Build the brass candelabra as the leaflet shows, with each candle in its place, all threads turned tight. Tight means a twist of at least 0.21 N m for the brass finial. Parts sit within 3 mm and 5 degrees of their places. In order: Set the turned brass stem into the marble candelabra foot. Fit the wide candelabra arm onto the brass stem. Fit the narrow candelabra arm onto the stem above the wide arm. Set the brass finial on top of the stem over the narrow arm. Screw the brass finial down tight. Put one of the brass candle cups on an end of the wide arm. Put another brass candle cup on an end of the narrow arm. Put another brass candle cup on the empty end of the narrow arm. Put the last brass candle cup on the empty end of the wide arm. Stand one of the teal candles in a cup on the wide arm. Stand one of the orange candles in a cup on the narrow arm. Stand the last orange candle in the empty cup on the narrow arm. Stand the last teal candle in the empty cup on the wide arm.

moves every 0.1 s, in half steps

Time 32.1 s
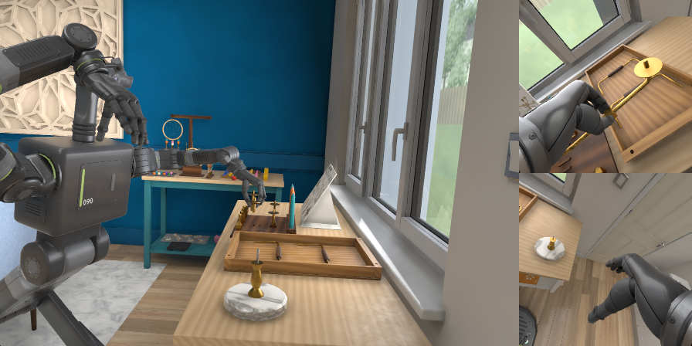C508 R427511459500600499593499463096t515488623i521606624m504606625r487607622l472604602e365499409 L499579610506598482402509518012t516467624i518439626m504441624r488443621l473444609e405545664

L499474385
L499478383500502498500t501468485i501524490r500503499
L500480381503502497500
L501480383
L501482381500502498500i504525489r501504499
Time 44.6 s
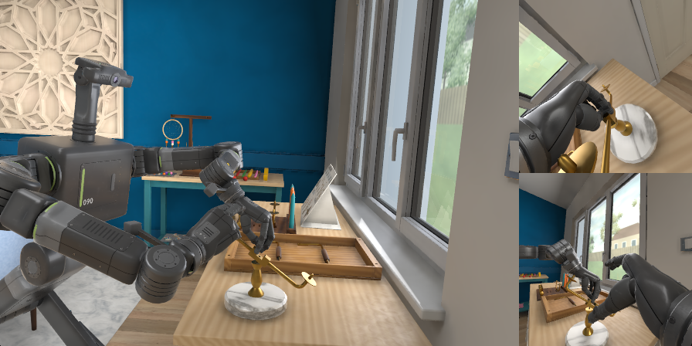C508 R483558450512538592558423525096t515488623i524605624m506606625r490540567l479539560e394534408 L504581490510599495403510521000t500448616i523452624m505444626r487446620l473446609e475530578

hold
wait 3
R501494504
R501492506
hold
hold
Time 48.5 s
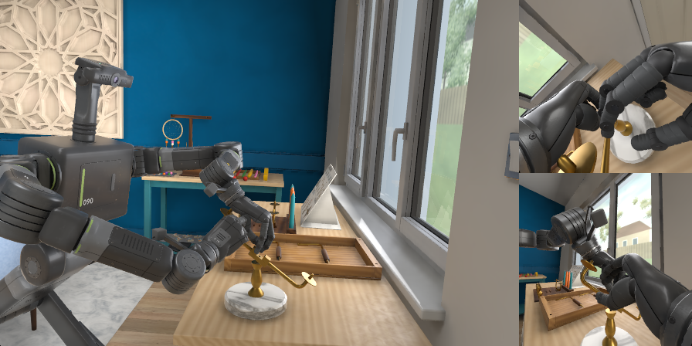C508 R487570484514537592559422522026t515526624i523567625m506567625r490540566l479539559e401541413 L504581490510599495403510521000t500448616i523452624m505444626r487446620l473446609e476530578

hold
hold
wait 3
R500500508
R501502515
R500504518
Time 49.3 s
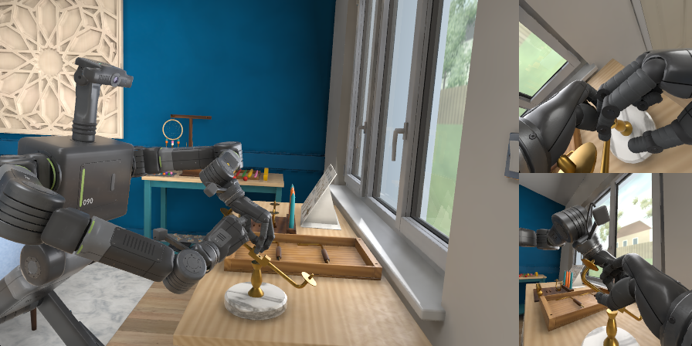C508 R487571486514537592559422522026t515526624i523567625m506567625r490540566l479539559e402541413 L504581490510599495403510521000t500448616i523452624m505444626r487446620l473446609e476530578

R500504518
R502504519
R501504521
R501504523
R500506527
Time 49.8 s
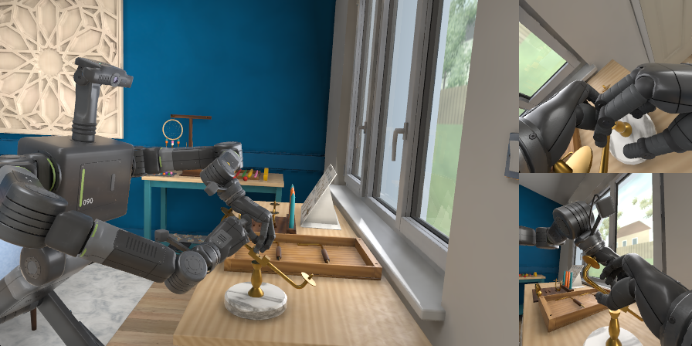C508 R487572488515536592559422521024t515526624i523567625m506563624r490540566l479539559e403543414 L504581490509599493403511522000t503446616i522456623m505442626r488446620l473446609e476530579

R502504527m501505501 L497500503t515484492i498511494m499513494r501502500l500501500
R502502527m501507502e516498512 L495500505
R504502528m501509502 Li500503498m500515493r500501500
R504502528m500510503 Li500500501r500501500l500501500
R503502521498498501500m500511503 Lt512486493
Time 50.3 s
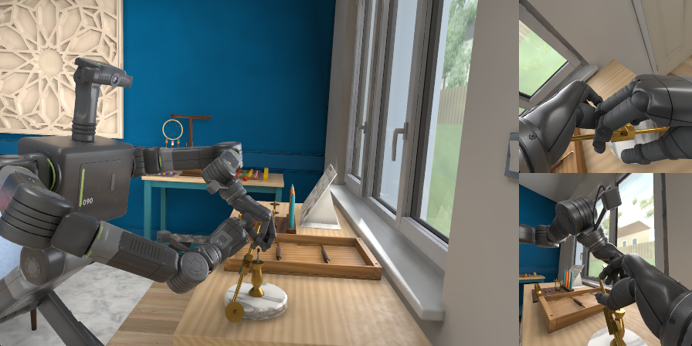C508 R488574492516536592559422521024t515526624i523567625m507562624r490540566l479539559e405544415 L505580492509599493403510521000t507443616i520465618m505440628r488448620l473447609e476530580

Rm500512503 Lr500501500
Rm500512503 Lt510492497i500499500m499515493l500501500
R499494512m500512503 Lt510500501i500495502m499513494r500499500
Rm500512503 Lt509507504i501492504m499510496r500498501l500499500
Rm500513503 Lt509514506i502488506m500507497r499497501l500499500
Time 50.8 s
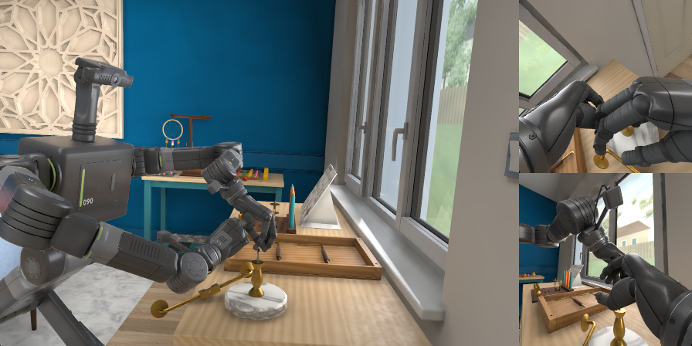C508 R488574492516536592559422520025t515526624i523567625m506564625r490540566l479539559e404544415 L505580491509599493403510521000t507446618i520459621m504441628r488448621l473448609e476530580

Lm500506498
Rm500514502 Lt508511504i501494502
hold
Rm500515503 Li500498501
Rm499516503
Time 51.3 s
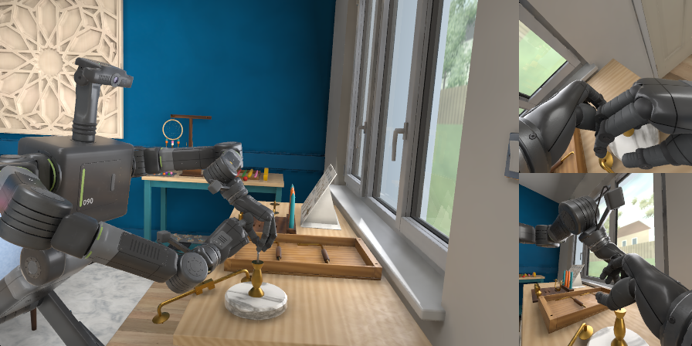C508 R487574493516536592559422520025t515526624i523567625m507564624r490540566l479539559e404544415 L506580491508599493403510521000t510451619i521454624m504443627r487446621l473447609e476530580

R503494507 L485502492
R499490498m499517503 L487488495
R495484485 L490470498
R489480469m499515503 L493444504
R485480457t500497500i500504500m498514501 L498426516503502497500i500497501
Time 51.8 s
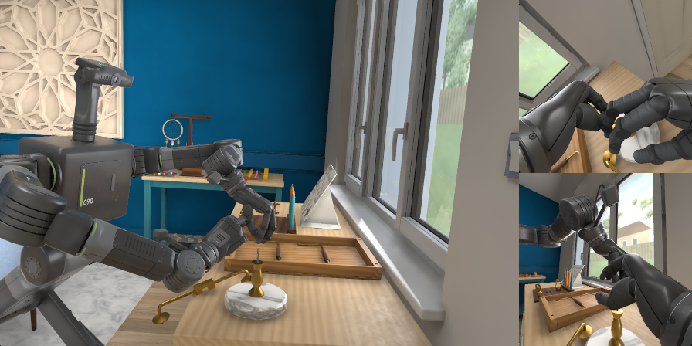C508 R486572489515536592559422521031t515526624i523567625m506578627r490540566l479539559e402542414 L505575491508599494403509522000t511453620i521454624m504444627r487446621l473447609e475527580

R480478454t500496500m499505500 L505424547503508497500t504511502i501491502m500498499r500495501l499495501e495464548
R478478456m500493498 L508438580504516501500t503520503i502481503m500493499r500491500l498487501e492472585
R480480456m501489498 L508462607503522503500t503526503i502477503m500481502r501486500l499483500e488488612
R481478460m501490498 L505482616503528503500t502519502i500483501m500485500r501490500
R484484465 L504500622505530503500i499489499r500490500l501491500
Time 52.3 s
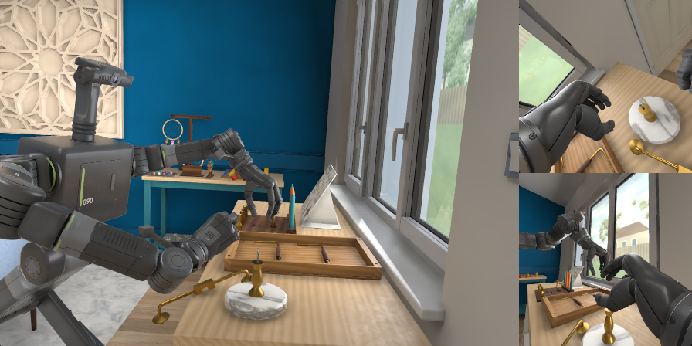C508 R481567477515537592559422522035t515522624i523571625m506573625r490540566l479539559e396538409 L506562514507600496408508539033t514478623i522431626m504428627r488432621l471430609e472522601

R486488474 L502502622505530505500l501494500
R490490481 L502502620503530505500
R493492486 L502502620503530505500e447524611
R496494493 L502500620505530503500e441516601
L501498615505528503500t500499501m500500499
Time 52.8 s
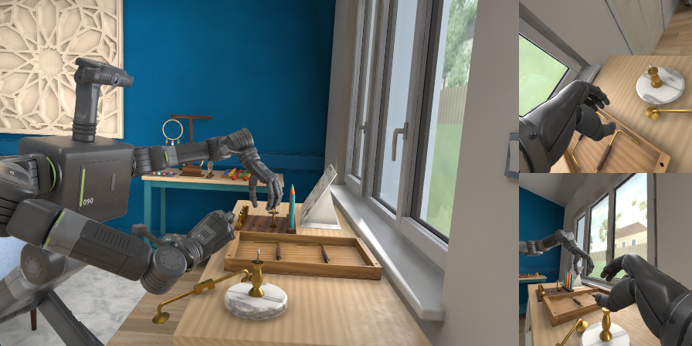C508 R480565473515537592559422522034t515522624i523571625m506572625r490540566l479539559e393537407 L507563544503600498421503561038t514480624i521427625m504427626r487428621l472426609e460528630

L502500603503524503500
L502500585503520503500
L500500560503516503500
L499498541503512503500
L500498527502508500500
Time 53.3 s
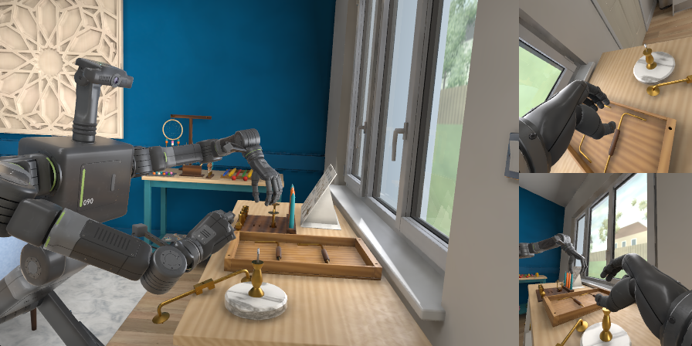C508 R480565473515537592559422522034t515522624i523571625m506572625r490540566l479539559e393537407 L507564561500600500430500572037t515479624i521427625m504427625r487428621l472426609e450532643

L500498518500504500500
L498498510500502500500
hold
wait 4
R497498497 L497498497
hold
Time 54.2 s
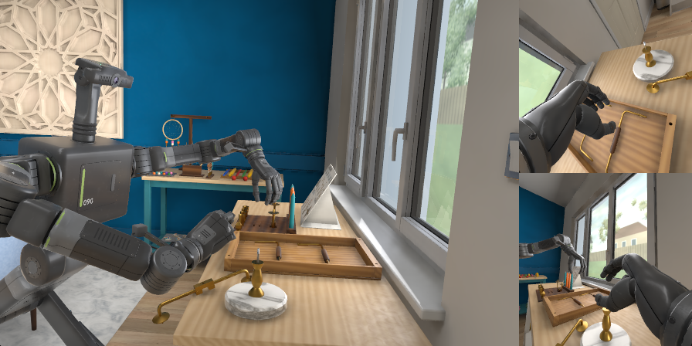C508 R480565473515537592559422522034t515522624i523571625m506572625r490540566l479539559e393537407 L507564563500600500431500573037t515479624i521427625m504427625r487428621l472426609e449533644

L497498497
hold
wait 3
R496498499501500502500
R496498501504498507500
R495496505507498512500
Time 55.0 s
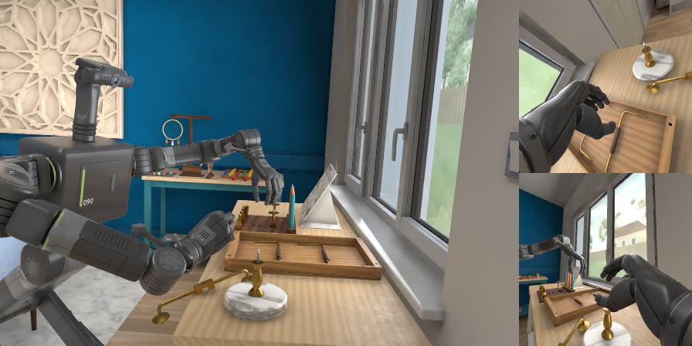C508 R479565473513536593561424521034t515522624i523571625m506572625r490540566l479539559e392537407 L507564562500600500431500573037t515479624i521427625m504427625r487428621l472426609e449533644

R492496508510496519500
R491494510512496526500 L498496500
R489494510515494530500
R489492512520494536500
R489492514523494542500
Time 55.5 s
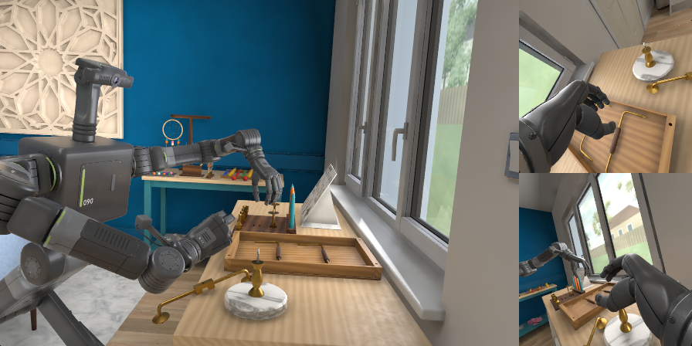C508 R477564476502527596576437516034t515522624i523571625m506572625r490540566l479539559e393535407 L507564562500600500431500573037t515479624i521427625m504427625r487428621l472426609e449533644

R488492516524492547500e500498500
R488492518527492552500e498500500
R488492518530492556500e498500500
R488492516531490561500e500496500
R490494516534490566500e500496500
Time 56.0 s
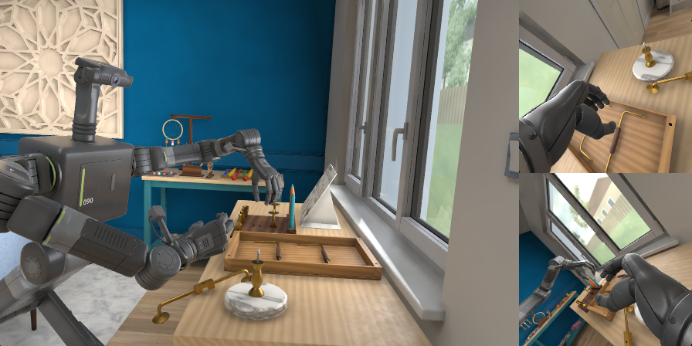C508 R474562480487498599597480512034t515522624i523571625m506572625r490540566l479539559e392535407 L507564562500600500431500573037t515479624i521427625m504427625r487428621l472426609e449533644

R491494519535490568500e500496500
R491494519537490570500e498494500
R492496517538490575500e498494500
R492498517539490577500e498492500
R494502515541492580500e498492500
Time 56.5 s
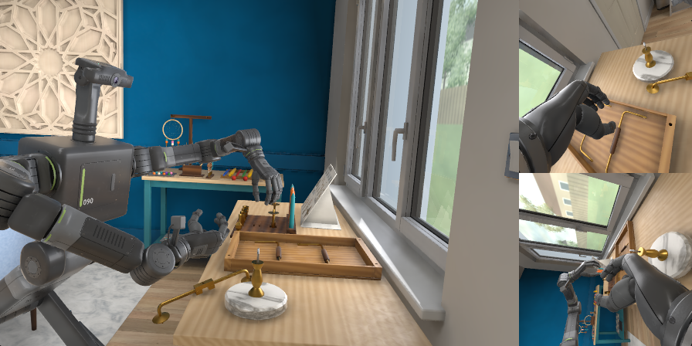C508 R473559484492463593593531521034t515522624i523571625m506572625r490540566l479539559e392533407 L507564562500600500431500573037t515479624i521427625m504427625r487428621l472426609e449533644

R494506515542492582500e498494500
R494510515542492582500e498494500
R492514517542492584500e498492500
R492518517540494583500e498492500
R492520517540494583500e498492500
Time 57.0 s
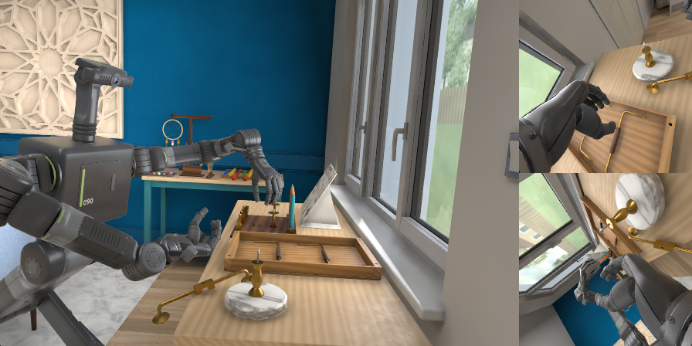C508 R473562488528437573545576548034t515522624i523571625m506572625r490540566l479539559e391532407 L507564562500600500431500573037t515479624i521427625m504427625r487428621l472426609e449533644

R490524516540496583500e498494500
R486528517538496581500e498494500
R482528516537498579500e496494499
R480528516537498577500e498492500
R477530517535500576500e498494500
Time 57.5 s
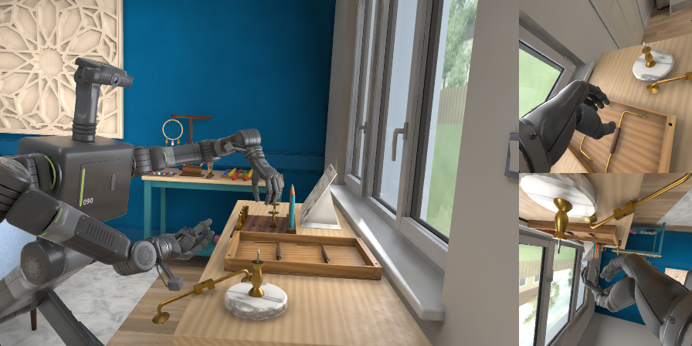C508 R471570491567451555491568572034t515522624i523571625m506572625r490540566l479539559e390530407 L507564562500600500431500573037t515479624i521427625m504427625r487428621l472426609e449533644

R477530517532500573500e498496500
R475528517531500569500e498496500
R472528516528500564500e498496500
R472526516527502560500
R472522514524502555500
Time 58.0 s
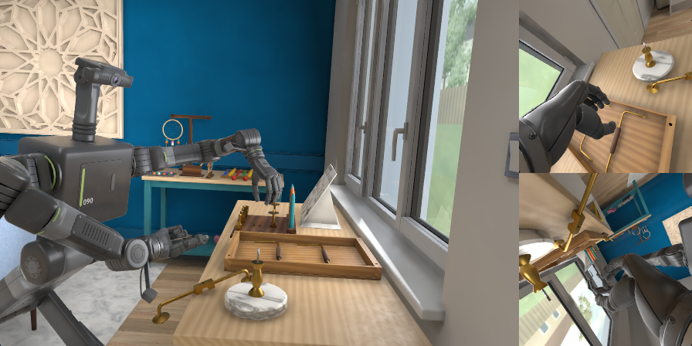C508 R465579495587484546461534586034t515522624i523571625m506572625r490540566l479539559e390530406 L507564562500600500431500573037t515479624i521427625m504427625r487428621l472426609e449532644

R472520514521502550500e500492500
R474516512518502543500e498500500
R475514510516502539500e498500500
R480510508513502532500e498498500
R482510506510502527500
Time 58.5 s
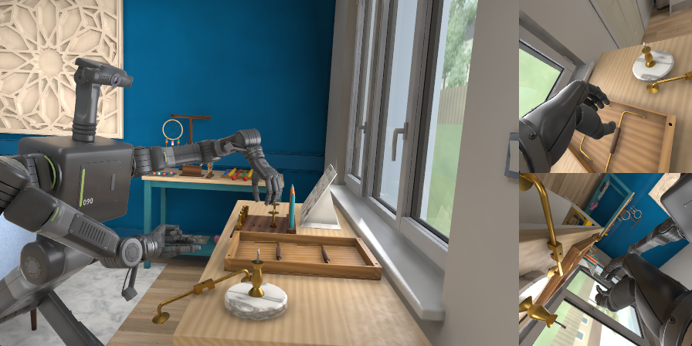C508 R460584498589509544456508589034t515522624i523571625m506572625r490540566l479539559e390529406 L507564562500600500431500573037t515479624i521427625m504427625r487428621l472426609e449533644

R486506507509502521500
R489504504507500514500
R493500503503500507500
hold
R498498500500500500500
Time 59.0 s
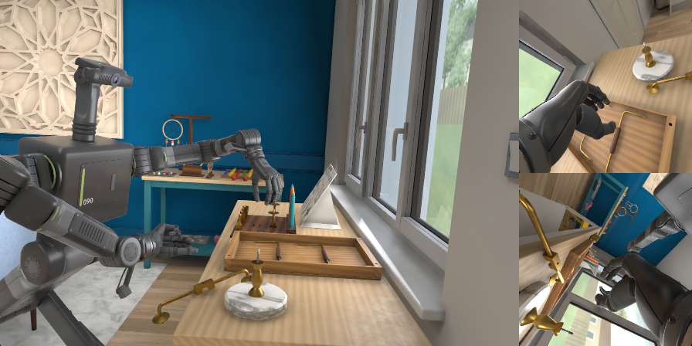C508 R458585499589515544456501590034t515522624i523571625m506572625r490540566l479539559e390528407 L507564562500600500431500573037t515479624i521427625m504427625r487428621l472426609e449533644

hold
hold
R503516507500500500500e506526499
R508532516e511550498
R513548522e516570502
R515552524e520568509
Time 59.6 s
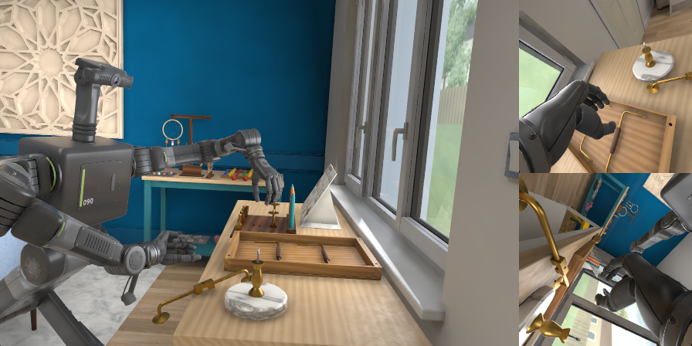C508 R461592502589515544456500590034t515522624i523571625m506572625r490540566l479539559e392536407 L507564562500600500431500573037t515479624i521427625m504427625r487428621l472426609e449533644

R513558522500500502500e525560514
R510554517
R507554512
R504546507
R499538504
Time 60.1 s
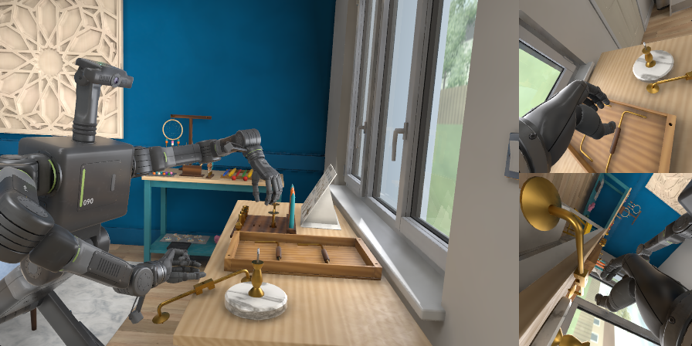C508 R463606506588516544456500590034t515522624i523571625m506572625r490540566l479539559e397548411 L507564562500600500431500573037t515479624i521427625m504427625r487428621l472426609e449533644

R498530500
R498522500
R498514500
hold
hold
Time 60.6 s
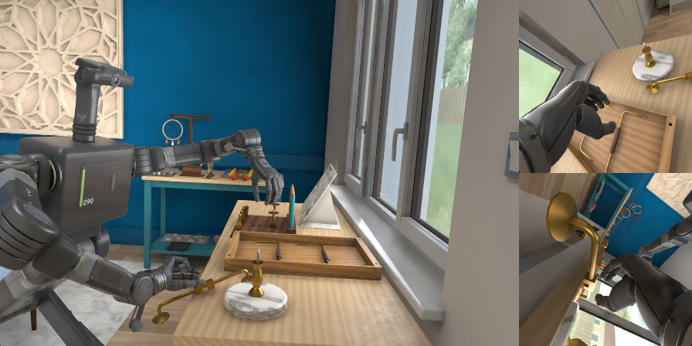C508 R463610506589516544456500590034t515522624i523571625m506572625r490540566l479539559e399552412 L507564562500600500431500573037t515479624i521427625m504427625r487428621l472426609e449533644

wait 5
R498502500
R498506500
R498510500500498498500
R496510499
R496510499
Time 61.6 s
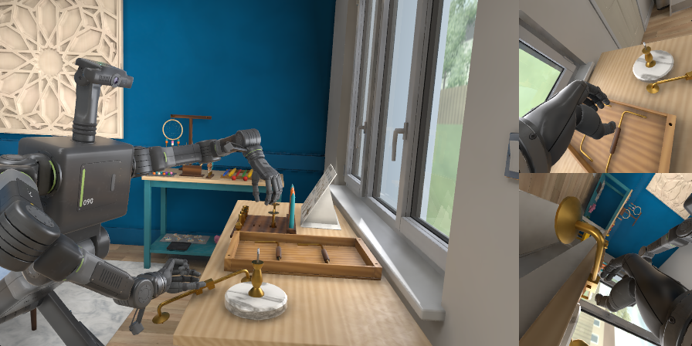C508 R463612506588515544455500589034t515522624i523571625m506572625r490540566l479539559e399553412 L507564562500600500431500573037t515479624i521427625m504427625r487428621l472426609e449533644

R499512498
R499512498
R498510500
R498510501
R498510500
